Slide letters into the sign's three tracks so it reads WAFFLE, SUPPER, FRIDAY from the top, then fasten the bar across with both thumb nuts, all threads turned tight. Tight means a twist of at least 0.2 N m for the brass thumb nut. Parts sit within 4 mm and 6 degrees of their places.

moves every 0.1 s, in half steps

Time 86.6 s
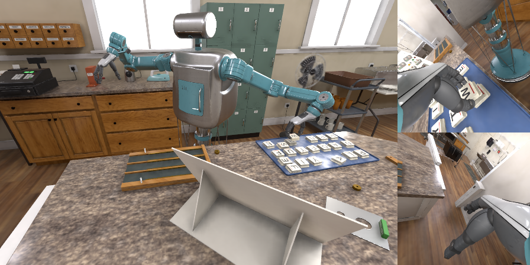C529 R374557511500600500436500423096t515488623i521606624m504606625e381547591 L623621461499600499599501515039t515481624i521427625m504426625e608574518

L382498456t501490499i500506499
L380498456498500502500
L380498456t501489498
L382498456496498501500t501488498
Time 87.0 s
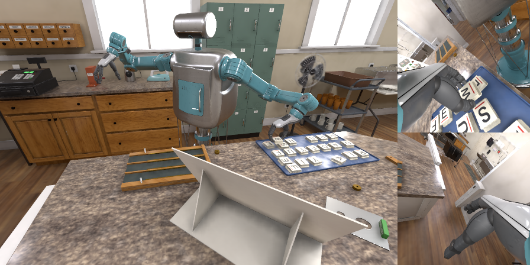C529 R374557511500600500436500423096t515488623i521606624m504606625e381547591 L597621452499600498599501515040t515481624i521427625m504426625e603580519

L382498454e481540479
L380498454i499507499
L380498454497500504500t501488498
L382498456
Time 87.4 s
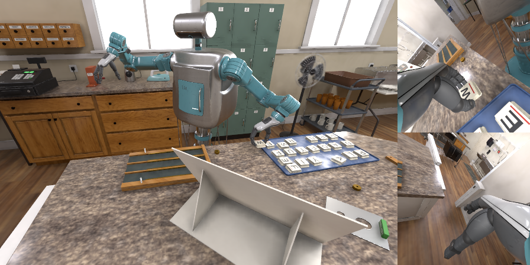C529 R374557510500600500436500423096t515488623i521606624m504606625e381547591 L572620443499600496599501516040t515481624i521426625m504426625e600588513

L382498456496500501500m501504499
L382498454
L382498454e484538414
L382498454498500502500e475538405
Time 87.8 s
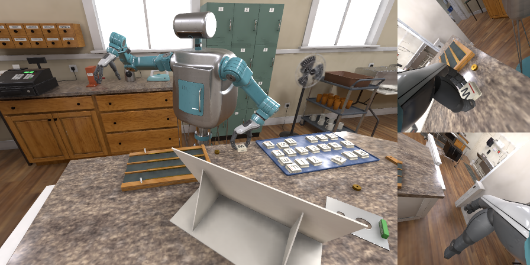C529 R374557511500600500436500423096t515488623i521606624m504606625e381547591 L546620434499600495599502516040t515481624i521426625m504426625e598595498

L380496454e472532398
L380496454496500499500e461528394
L382498454e448526396
L382498454496498501500e435522400
